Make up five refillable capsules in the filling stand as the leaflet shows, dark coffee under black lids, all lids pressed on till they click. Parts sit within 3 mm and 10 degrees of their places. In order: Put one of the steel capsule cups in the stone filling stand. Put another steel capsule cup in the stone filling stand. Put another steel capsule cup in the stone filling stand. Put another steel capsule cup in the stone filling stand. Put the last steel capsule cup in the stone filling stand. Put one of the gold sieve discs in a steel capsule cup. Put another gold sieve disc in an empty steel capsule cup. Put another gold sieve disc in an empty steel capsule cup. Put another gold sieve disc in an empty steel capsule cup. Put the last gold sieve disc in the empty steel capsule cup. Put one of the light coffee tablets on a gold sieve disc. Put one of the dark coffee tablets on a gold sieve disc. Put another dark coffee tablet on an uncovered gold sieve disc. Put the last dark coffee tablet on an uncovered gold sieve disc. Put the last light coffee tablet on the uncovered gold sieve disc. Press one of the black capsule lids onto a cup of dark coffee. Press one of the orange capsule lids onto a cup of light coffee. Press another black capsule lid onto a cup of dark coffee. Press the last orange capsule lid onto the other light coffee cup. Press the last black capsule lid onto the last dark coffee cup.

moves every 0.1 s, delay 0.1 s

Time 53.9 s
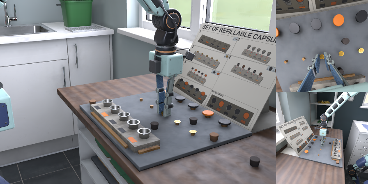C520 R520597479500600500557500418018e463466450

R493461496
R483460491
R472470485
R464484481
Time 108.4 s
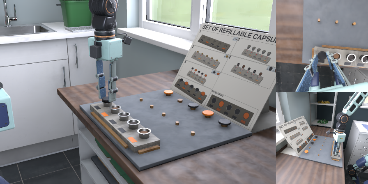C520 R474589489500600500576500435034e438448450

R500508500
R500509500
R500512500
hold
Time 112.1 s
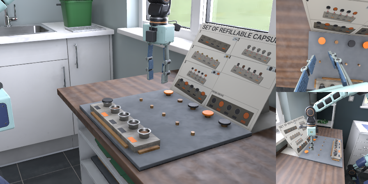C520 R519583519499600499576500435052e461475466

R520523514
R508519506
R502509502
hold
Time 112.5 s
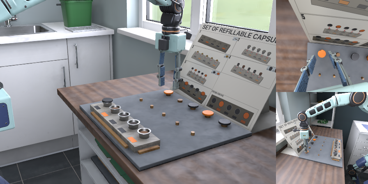C520 R528592526499600499576500435052e467490471

R500500500
hold
R500501500
R500506500
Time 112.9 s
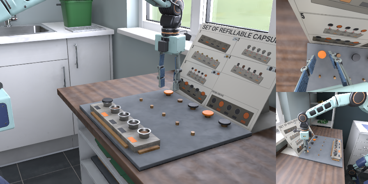C520 R528592526500600500576500435052e467489471

R500511500
R500510499
R500505500
hold
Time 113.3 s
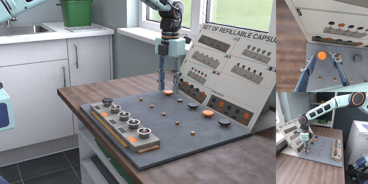C520 R528596526500600500576500435052e467491472

hold
R500500500500499500473
hold
R500500500500500500500
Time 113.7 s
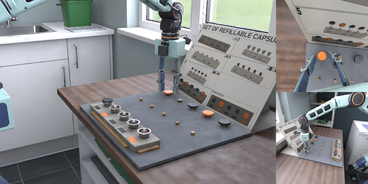C520 R528596526500600500577500436050e467491472

hold
hold
hold
hold
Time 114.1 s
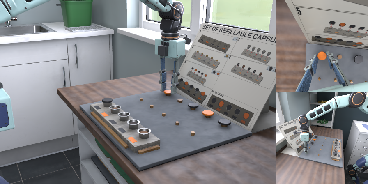C520 R528596526500600500577500436034e467491472

hold
R500493500
R498485498
R490473489
R481468479
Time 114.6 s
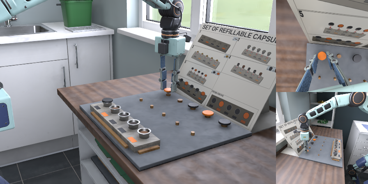C520 R528593525500600500577500436034e467489471

R472475470
R465489464
R462498461e482462474
R462499459
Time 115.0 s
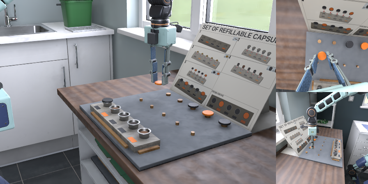C520 R517583513501600501577500436034e459469462

R463500459
R462501460
R462501460
R462500460
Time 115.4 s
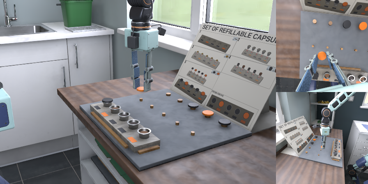C520 R500583496501600501577500436034e450455451

R464502462
R467505466
R476508475
R487509486
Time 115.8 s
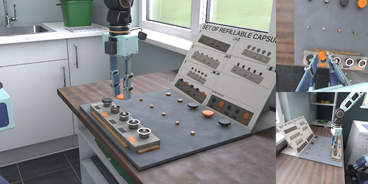C520 R485584479501600501577500436034e440446443

R495506494
hold
R500500500
hold
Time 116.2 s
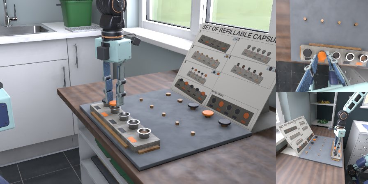C520 R481586475500600500577500436034e439446442

hold
hold
R500503500
R501506500
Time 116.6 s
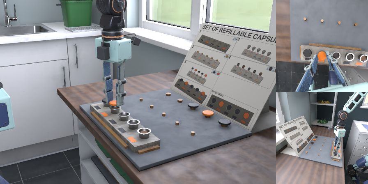C520 R481587475500600500577500436034e439446442

R501506501
R500505501
R500506500
R500508499
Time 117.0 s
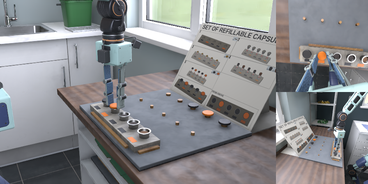C520 R481589475500600500577500436034e441447443

R500509499
R500512499
hold
R500511500
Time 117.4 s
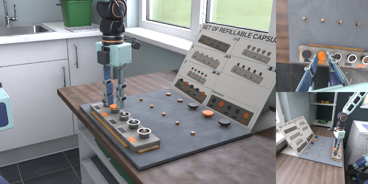C520 R481590475500600500577500436034e442447443

R500505500
R500499500
R500493499
R500489499
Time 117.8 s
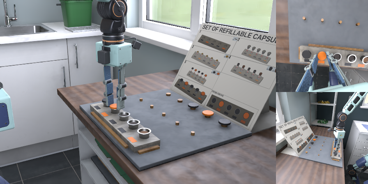C520 R482589475500600500577500436034e441447443

R499492500
hold
hold
hold
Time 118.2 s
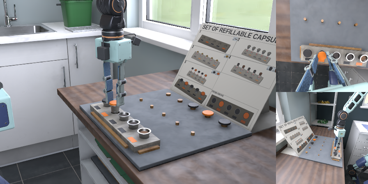C520 R481587475500600500577500436034e439446442

R500504500
R500508500
R500508500
R500504500
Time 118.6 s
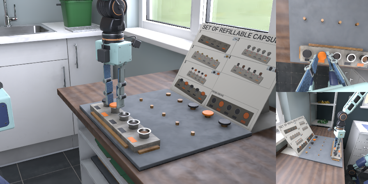C520 R481589475500600500577500436034e441447443

R500502500
R500501500500500500515
hold
hold
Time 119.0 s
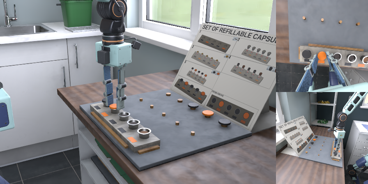C520 R481590475500600500577500436038e441447443

hold
hold
hold
R501493500
R505486501
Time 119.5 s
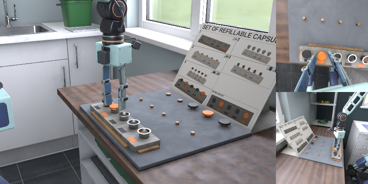C520 R481590475500600500577500436049e442447443

R520483505500500500503
R538484510
R548490513
R552496514
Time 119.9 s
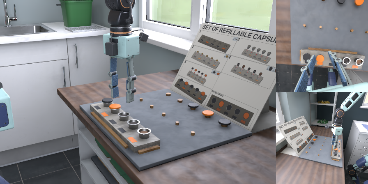C520 R490583478500600500577500436052e442447442

R553499513
R553500513
R552500514
R552500514
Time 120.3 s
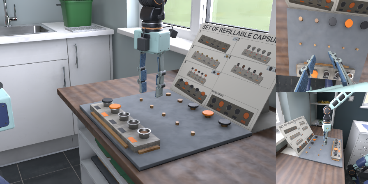C520 R513582484499600500577501436052e455457446

R553501514
R552504513
R547514512
R538522511
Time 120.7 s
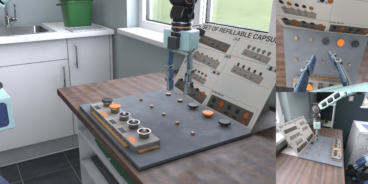C520 R535583490499600499577501436052e468472451

R523523507
R509518503
R502510501
hold
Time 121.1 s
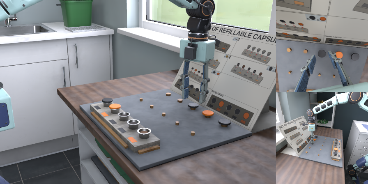C520 R546592492499600500577501436052e475487454

hold
hold
R500506500
R500511500
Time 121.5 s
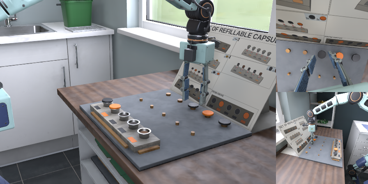C520 R546593493500600500577500436052e475487454

R500509500
R500504501
hold
hold
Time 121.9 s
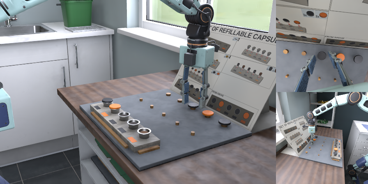C520 R546596493500600500577500436052e476488454

R500500500500500500473
hold
hold
hold
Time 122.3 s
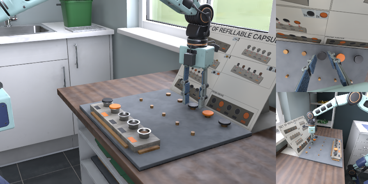C520 R546596493500600500577500436041e476489455

hold
hold
hold
hold
R500493500
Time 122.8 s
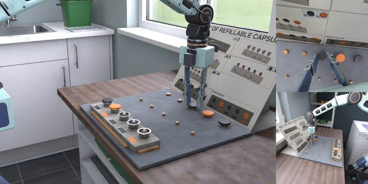C520 R546596493500600500577500436034e476489454

R498485499
R489474494
R477469488
R466475482
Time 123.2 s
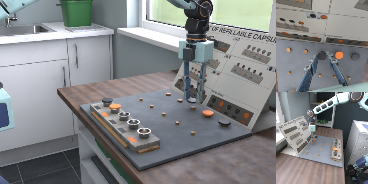C520 R544590492500600500577500436034e474483453

R458488477
R454497475
R453499475
R454500476
